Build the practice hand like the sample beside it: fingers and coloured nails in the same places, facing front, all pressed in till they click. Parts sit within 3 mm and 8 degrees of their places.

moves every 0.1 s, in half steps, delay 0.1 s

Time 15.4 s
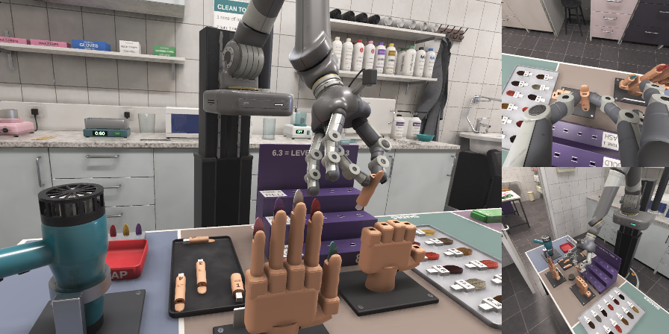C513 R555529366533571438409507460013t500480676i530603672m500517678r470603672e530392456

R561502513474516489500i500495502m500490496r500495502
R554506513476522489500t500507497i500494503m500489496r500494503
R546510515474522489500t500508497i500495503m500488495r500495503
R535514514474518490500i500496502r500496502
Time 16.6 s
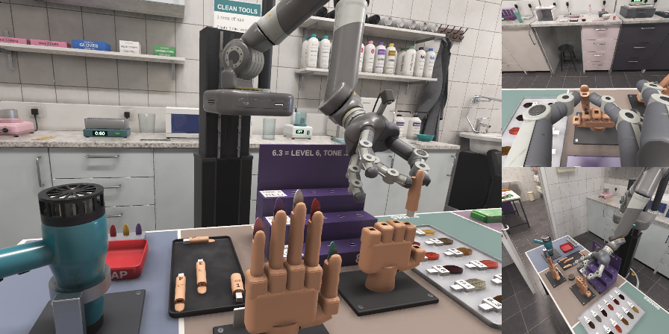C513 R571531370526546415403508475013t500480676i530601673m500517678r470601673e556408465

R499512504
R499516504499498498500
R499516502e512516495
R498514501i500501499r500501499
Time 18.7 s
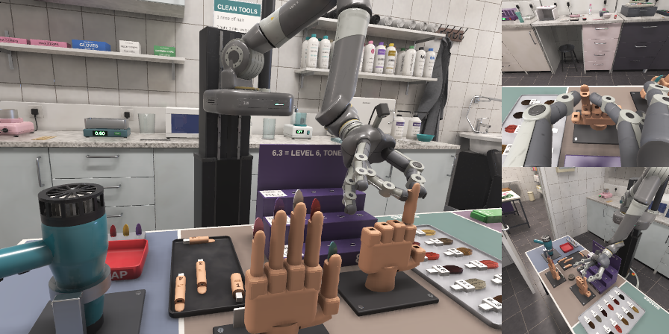C513 R571538370527544415404509474016t500479676i530607670m500518678r470607670e560414462

Rt500492500i500505497m500508500r500505497
Ri500511492r500511492
Rt500495500i500513490r500513490
Ri500512491r500512491
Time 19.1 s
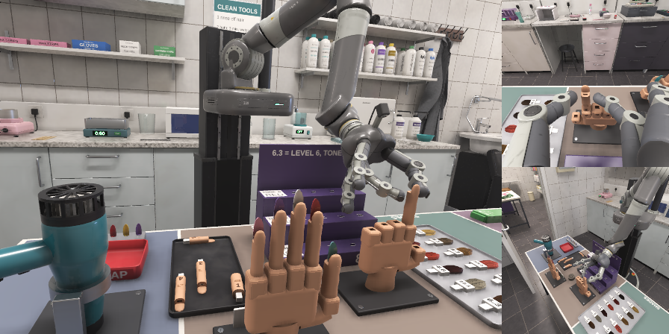C513 R571538370527544415404509474030t500472676i530616664m500526678r470616664e560414462

Ri500508494r500508494
R499496504
R497488510i500501499r500501499
R490468507502506499500i500501499r500501499
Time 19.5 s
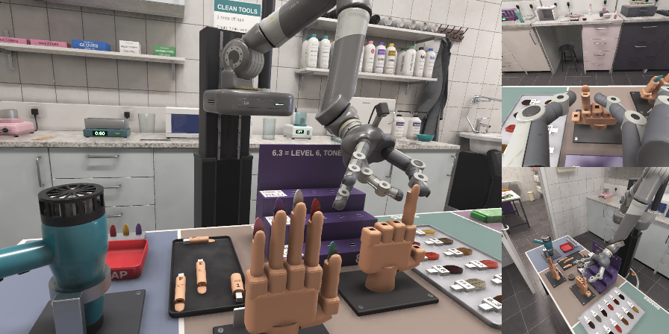C513 R571536371527544415404509474032t500471676i530624658m500526678r470624658e559413463

R477444500503514497500
R454444481505524489500
R425468456508534477500
R402496441508536473500e466494457
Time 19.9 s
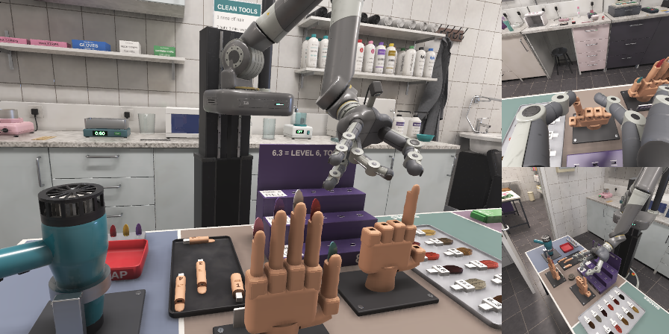C513 R561526367516546413402519492032t500471676i530623659m500526678r470623659e551403464

R391516446505530474500e469512441
R387530460501520484500e472526432
R386540470497512497500e480540430
R386548478499504510500e482544432
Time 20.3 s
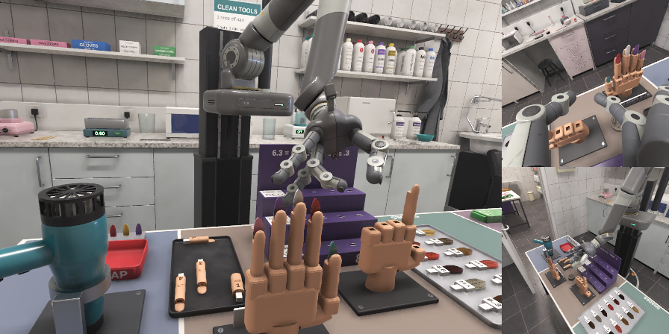C513 R539531358508546412405531508032t500471676i530623659m500526678r470623659e546406454

R388552485509496519500e475534441
R396554493520490524500e464520450
R404552500530484525500e452504457
R418552504535482522500
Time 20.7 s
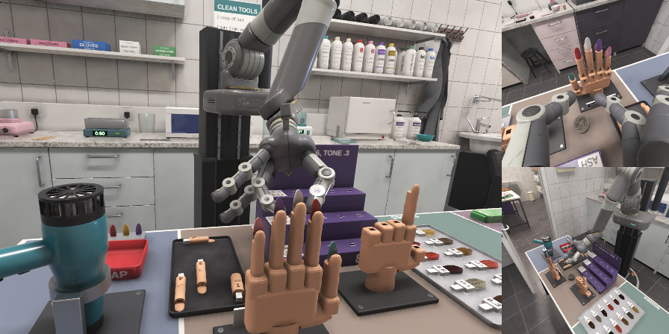C513 R512545356504558419401514504032t500471676i530623659m500526678r470623659e538413438

R427550507538480519500
R437552509539480515500
R445556511538480513500
R455564512533484509500e438518462
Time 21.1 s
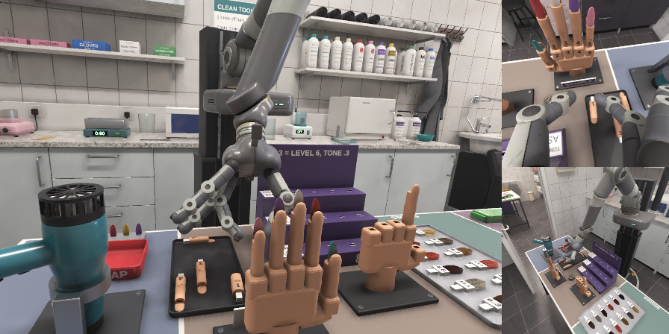C513 R498557358507579439400502491032t500471676i530623659m500526678r470623659e523413430

R468572512526488505500i500502498e455534460
R483562508518492503500e472536467
R493538504
R499516502i500503497
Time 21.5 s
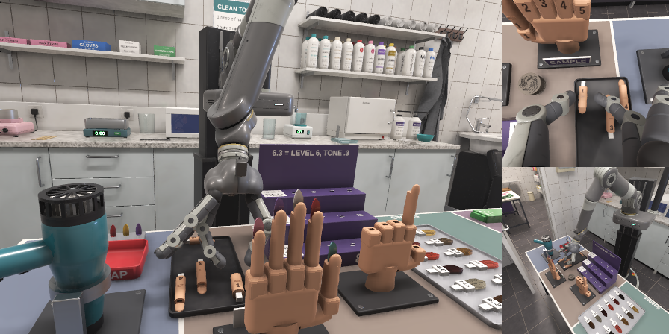C513 R493570360508586450401500486032t500471676i530622659m500526678r470623659e516420423

hold
hold
R500500500
hold
R500504500
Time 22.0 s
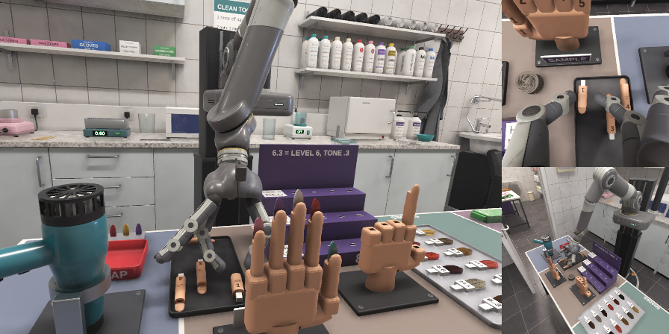C513 R493571360508586450401500486032t500471676i530622659m500526678r470623659e516421422

R499512502
R499520502502500501500
R500526500
R496524499
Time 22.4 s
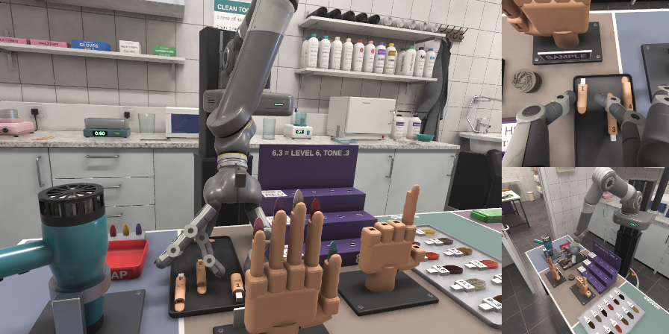C513 R493575360507587451401500486032t500471676i530622659m500526678r470623659e516424421

R490518499
R486510498
R484508498
R484508498
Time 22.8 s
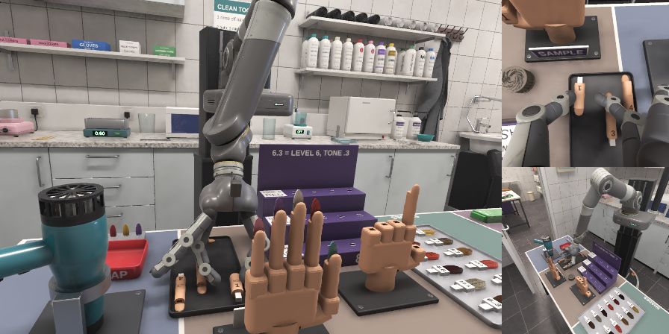C513 R490578360508587451401500486032t500471676i530622659m500526678r470623659e514427419

R486510498
R487508501
R488498505t500501500e506500502
R493488510
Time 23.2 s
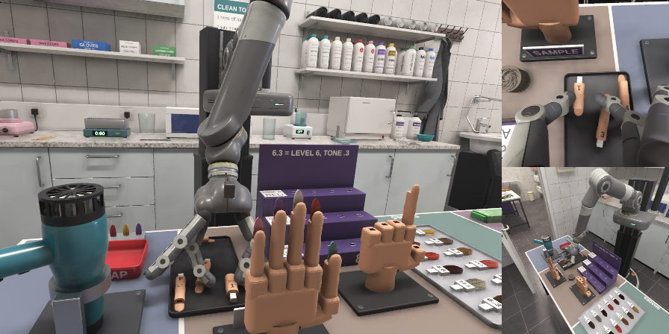C513 R488578360508587451401501486032t500471676i530622659m500526678r470623659e513427418

R503478513
R504476514
R504482509
R503490505
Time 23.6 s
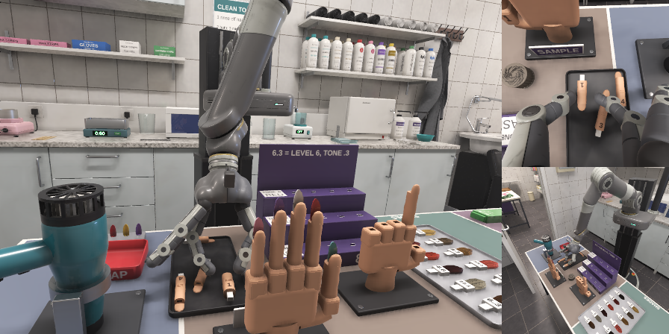C513 R489574362507587451401500486031t500471676i530622659m500526678r470623659e514423421

hold
hold
hold
R503508503499496504500t500502499i500502498m500497499
R507514506498494508500t500505499i500500499m500493498r500499500
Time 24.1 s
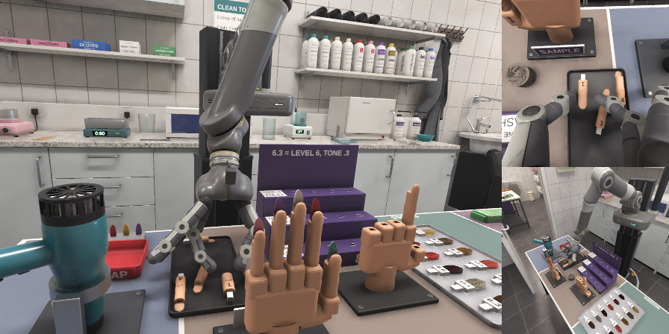C513 R489573363507587451401500485031t500471676i530622659m500526678r470623659e515423421

R505520505498496508500t500501500i500502498m500498500r500502498
R501524502t500504499i500502498m500495499r500500499
R496522499t500500501i500503497m500502501r500503497
R494516498i500503497r500503497
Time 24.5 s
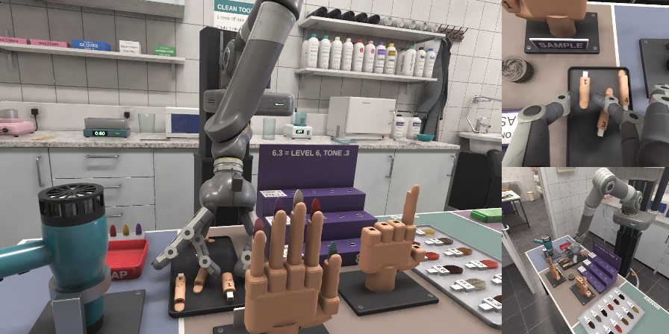C513 R489578364505587450402496483024t500474675i530620661m500522677r470620661e519428420

R496508499r500503497
R499506502i500503497r500503497
Ri500503497
Ri500503497r500503497
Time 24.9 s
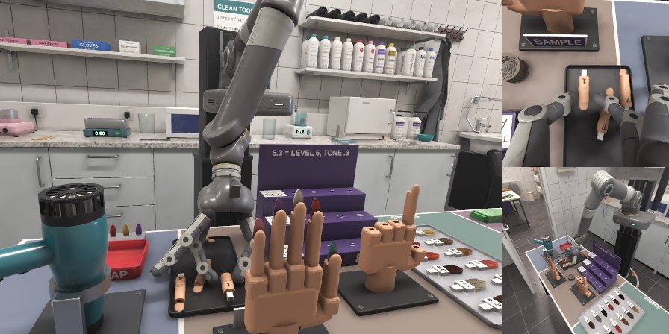C513 R489580363505586450402496483026t500474676i530618663m500523678r470617664e519429419

Rt500499500i500504497r500504496
Ri500505496r500505496
Rt500504500i500508493m500497500r500509492
Rt500505500m500496500
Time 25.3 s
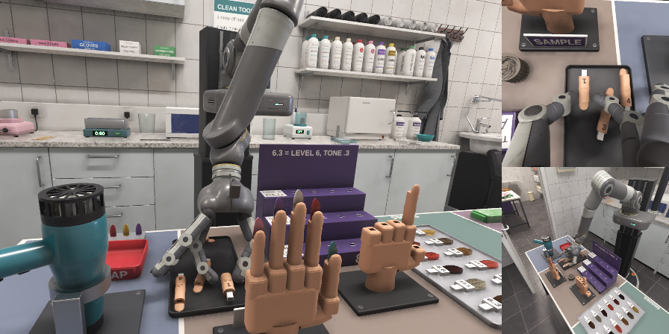C513 R489580363505586450402496483025t500475676i530620661m500523678r470619662e519429419

Rm500496500
Rt500505500m500496500
Rt500505500m500496500
Rt500502499m500498499
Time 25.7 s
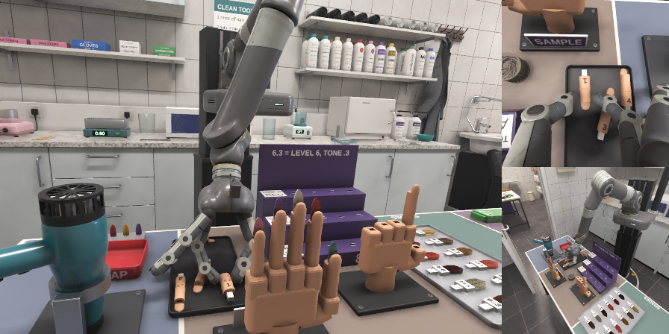C513 R489580363505586450402496483018t500479676i530621660m500520678r470620661e519429419

Rt500504498i500501499m500494497r500503498
Rt500506497i500497502m500489496r500498501
Rt500507497i500493505m500489496r500494505
R498498499i500492506r500492506
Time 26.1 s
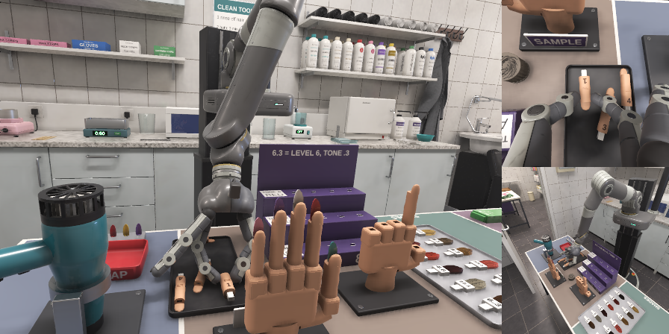C513 R489580363505586450402496483016t500479675i530615665m500519677r470619662e519429419

R498494499i500495504r500492506e507496504
R500476500t500505498i500498501m500491497r500492506e505480512
R502462501t500503499i500501499m500495498r500492505e498464516
R500462500t500502500i500503498m500496499r500496502e494464515
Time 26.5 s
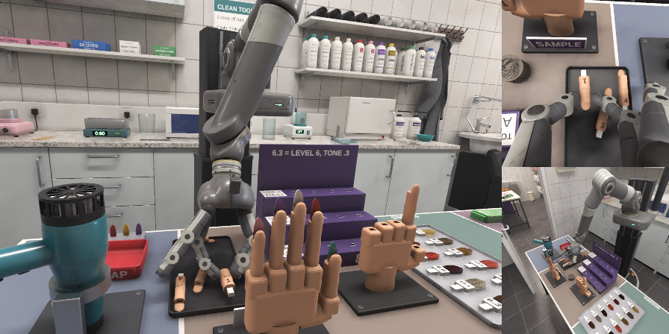C513 R489575363505586450402496483016t500479675i530608670m500519677r470609669e519425421

R500472500i500501499r500502499e495472511
R500486500i500501499r500501499e496484507
Rt500503499i500502498r500499500e499496502
R500498500i500500499r500501499
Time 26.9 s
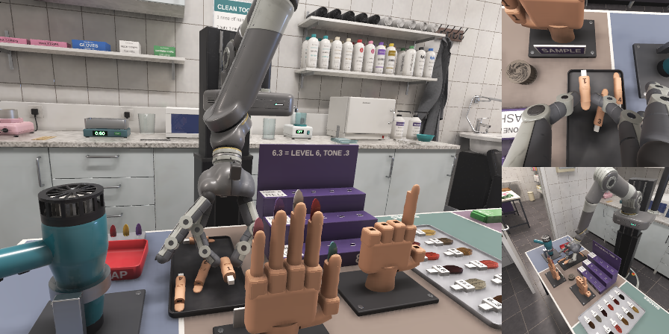C513 R489571363505587450402496483017t500479676i530610668m500519678r470608670e518422423

Ri500498501r500499500
hold
R500492500
R500480500499496502500
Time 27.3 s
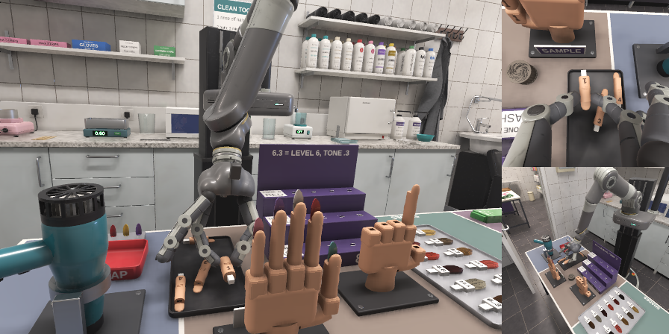C513 R489571363505587450402496483017t500479676i530608669m500519678r470607670e518421423

R504456501500484508500
R512432501500470515500e506444539
R522422504498454522500t500504499i500499501m500494498e521442550
R530426504496444528500i500497502m500493498r500499501e531450552
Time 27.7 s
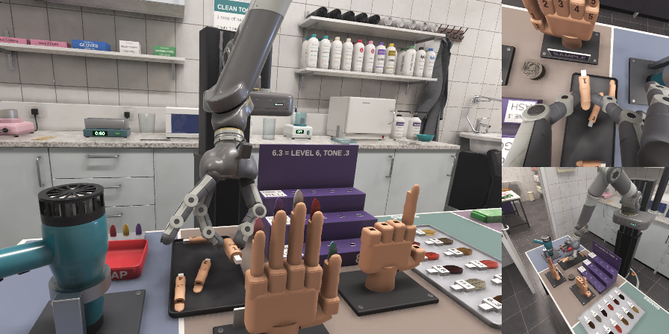C513 R491557364507587450409485461017t500479676i530608669m500519678r470607670e520410431

R541436503495440532500t500505498i500495503m500492497r500496503e537458552
R547444503495438532500t500506498i500495503m500491497r500493504e542468551
R553452505495438532500t500507498i500495503m500490497r500493504
R557458506495438532500i500495503m500489496
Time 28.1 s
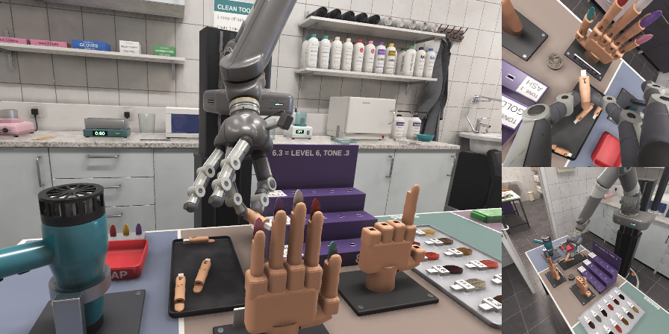C513 R502544365509587451443464426016t500480676i530603673m500519678r470601673e529402442

R559462504495438532500i500496502r500495502e542484549
R562464503493438531500i500497501
R566466502491440531500t500507497i500498501r500496501
R566470502491440531500i500497501r500498501e545496548
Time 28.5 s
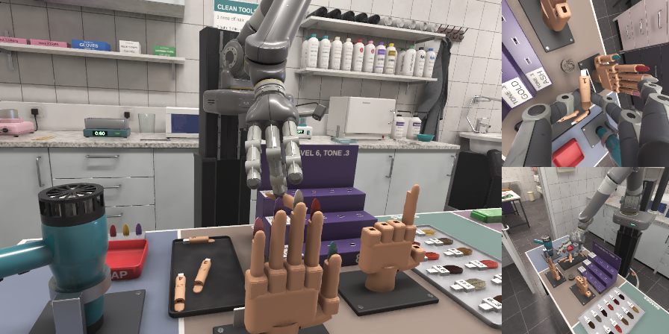C513 R515536366511587451493452413015t500480676i530598675m500519678r470596676e538399453

R563474503487442532500
R565478504481444530500
R563480503479446529500i500498501m500488496
R562482503477446529500e570534555
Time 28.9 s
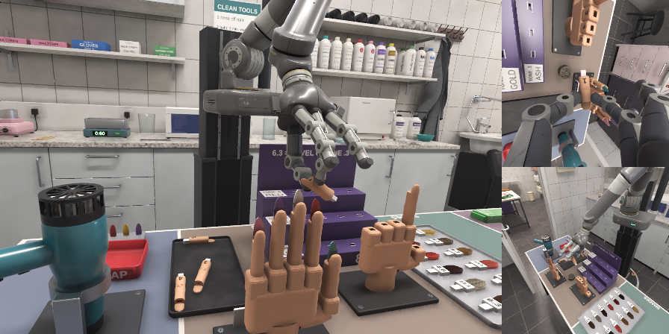C513 R530531366514583446542446427015t500480675i530596676m500519678r470595676e550401465

R560486502475446530500e577548557
R562488501472446532500e576558561
R560490502470448531500e576570563
R554494501468450533500e576584563
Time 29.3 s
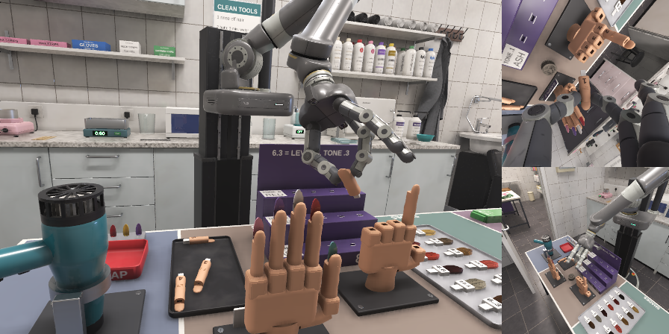C513 R543528367519575437578450464015t500480675i530595676m500519678r470595676e566413478

R552498500465450534500e575598565
R550502500463452535500e569612565
R544508500461454537500e561628565
R537516500461458535500e550640560
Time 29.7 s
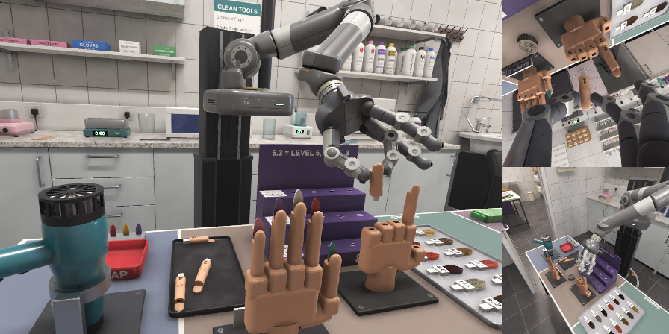C513 R555528366526563426595471508015t500480675i530595677m500519678r470595676e581437492

R527528499463468527500
R517534499468478516500
R506530500479490507500
R500520500
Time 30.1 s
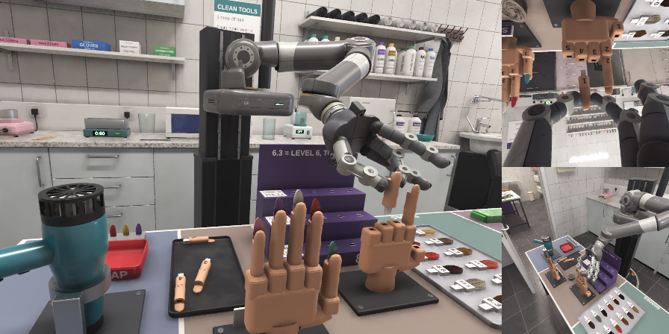C513 R559533366531550419595489530015t500480675i530595677m500519678r470595676e586462500

R498510501t500505498m500490496
Rt500503499i500501499m500494498r500501499
Rt500502499i500506497m500495498r500506497
R500500500i500509496r500508496
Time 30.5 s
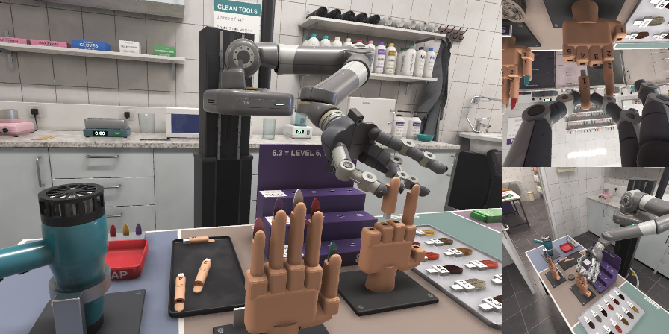C513 R559534366531549418595489530016t500480675i530595676m500519678r470595676e586463500

Ri500509495r500509496
R500506500500498500500i500506496r500507497
R501512498
R501516498i500503498r500502498
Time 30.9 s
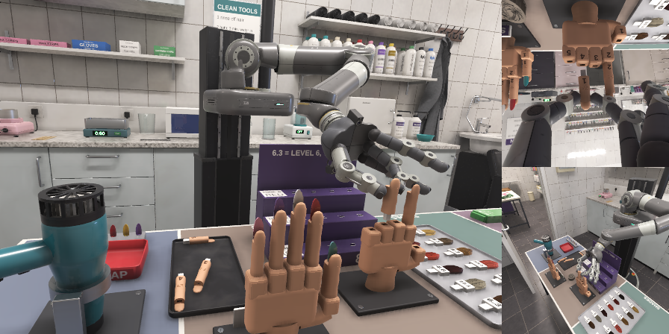C513 R559536366532549419595489530016t500479675i530604671m500519678r470606671e586464500

R502516501
R500512500
R500508500
R500508500t500504499m500494498
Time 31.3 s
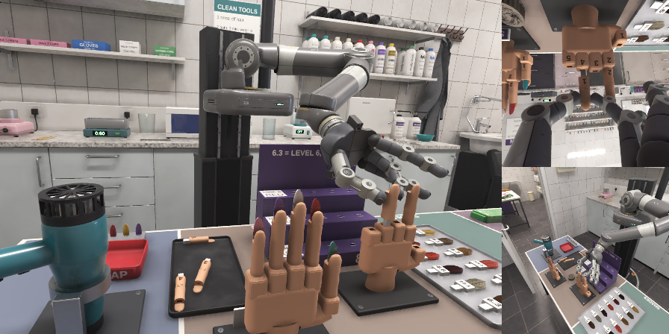C513 R559538366532549419595489530016t500479675i530606670m500519677r470606670e586466499

Rt500505499i500498502m500492498r500498502
Ri500495503m500491498r500495503
Rt500506499i500493504m500490497r500493504
Rt500507498i500493504m500488496r500492504
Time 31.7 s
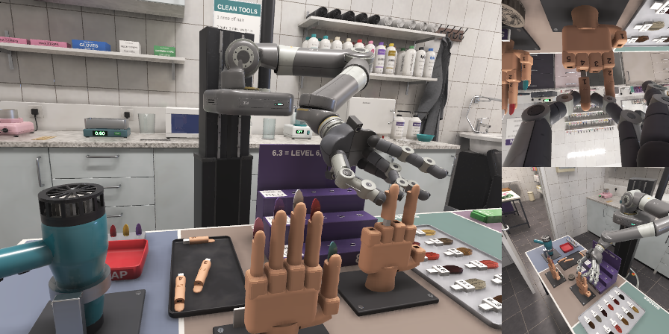C513 R559538366532549419595489530016t500479676i530602673m500519678r470602672e586466499

R501500498i500494503r500493503
R501496498i500495502
R501498496r500497502
R501502496t500505498i500498501m500492497
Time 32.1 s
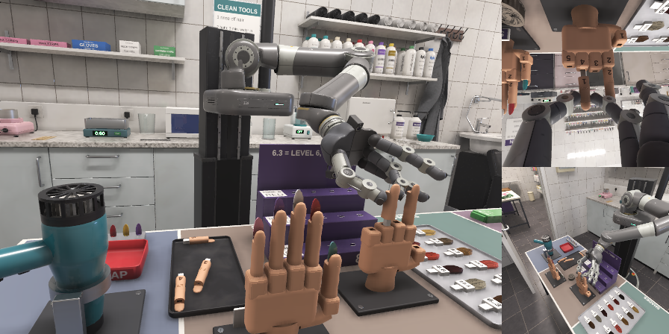C513 R560538366532549419595489530016t500479676i530596676m500519678r470596675e586466499

R501506496t500503499i500503499m500495498r500503499
R501508498i500507497r500506497
Rt500504499i500507496m500493498r500507496
Ri500504498m500492498r500504498
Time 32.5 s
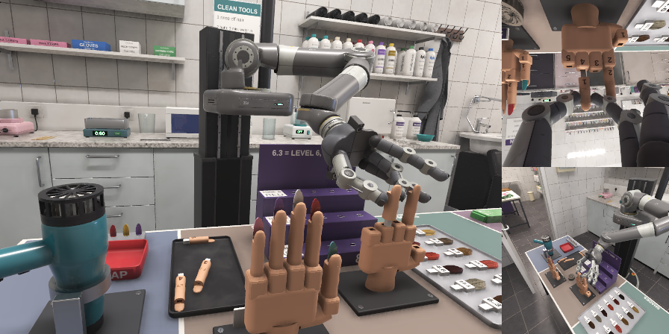C513 R560538365532549419595489530016t500479676i530601674m500519677r470600674e586466499

R500506500t500505498i500499500m500490497r500499500
Rt500506498i500496502r500496502
Rt500507498i500494503m500488496r500495503
Rr500496502
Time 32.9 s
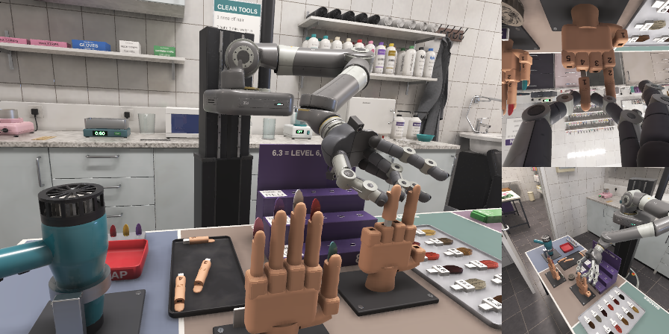C513 R560538365532549419595489530016t500480676i530599674m500519678r470599674e586466499

R500502500i500496502r500497502e500502500
R500498500r500497501e499504502
R499494504
R498494508t500506498m500490497
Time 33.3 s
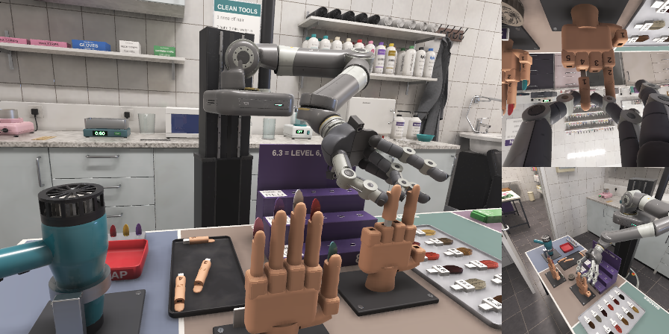C513 R560538366532549419595489530016t500479676i530595676m500519678r470595676e586466499

R498500508t500504499i500501500m500494498r500501499
R499506504t500503499i500505498m500495498r500506497
R499508502i500508496r500509496
R500506500i500508496r500509496
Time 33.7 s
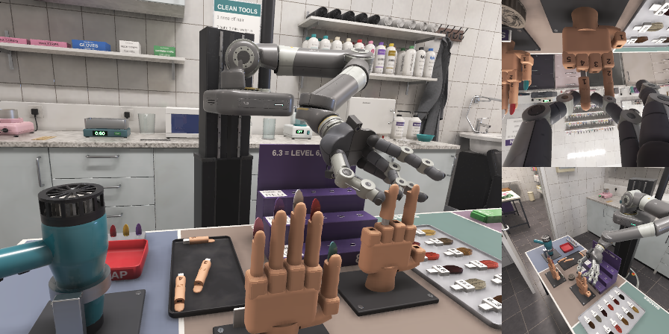C513 R559538367532549419595489530017t500479676i530599674m500519678r470599674e586467500

Ri500507496r500507497
hold
hold
R500504500i500502499r500501499
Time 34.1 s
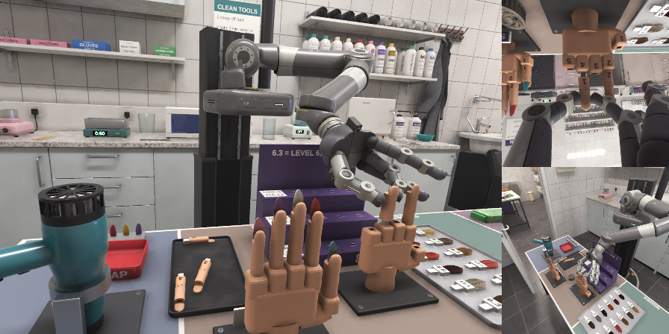C513 R559539367532549419595489530017t500479676i530606671m500519678r470606671e586467500

R500508500
R500508500
R500508500
hold
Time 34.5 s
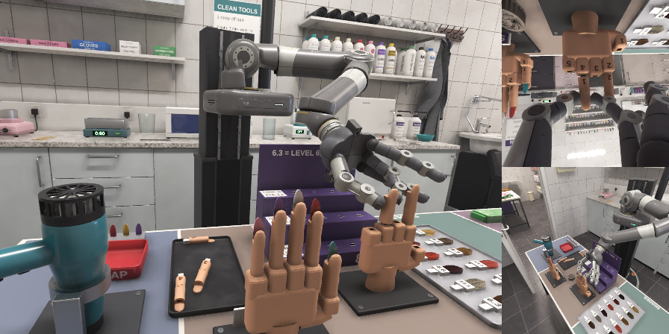C513 R559540367532549419595489530017t500479676i530607670m500519678r470607670e586468500

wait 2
Rt500502499m500497499
Rt500501500m500499500
Rt500498500m500502500
Rt500497500m500503500
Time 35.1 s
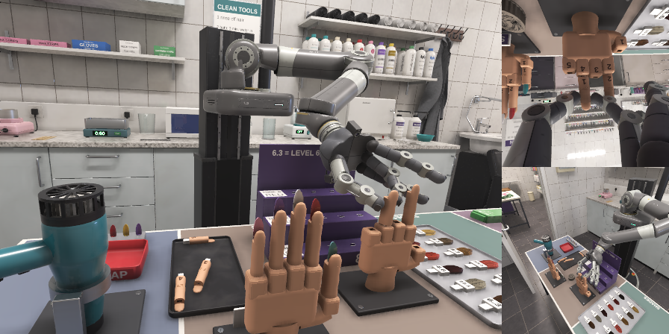C513 R559541367532549419595489530018t500478676i530607670m500520678r470607670e586469500

Rt500496500m500504500
Rt500492500i500505497m500507500r500505497
Ri500511492r500511492
Ri500513490r500514490
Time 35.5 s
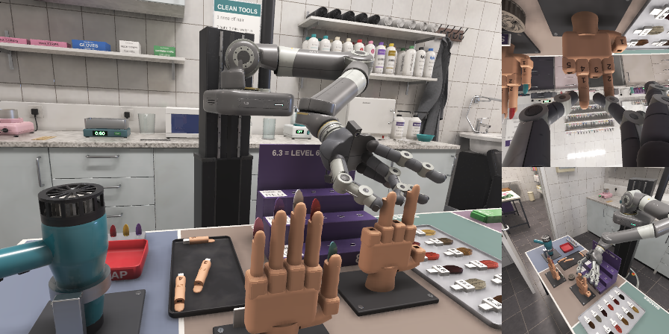C513 R559541367532549419595489530031t500472676i530611667m500526678r470611668e586469500

Ri500511491m500502500r500512491
Ri500508494r500508494
R500494500i500505496r500505496
R500484500499498502500
